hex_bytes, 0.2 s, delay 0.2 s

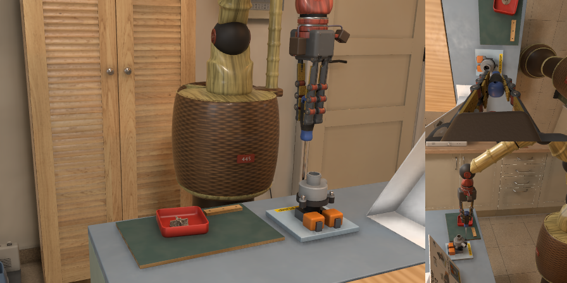R 211 197 1004, 1 100 0, -47 1 89, 30. Base. Camera 445, 0 26 97, 100 -2 0

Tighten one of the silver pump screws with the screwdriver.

7F67E27FD7F77F8261D72800800800
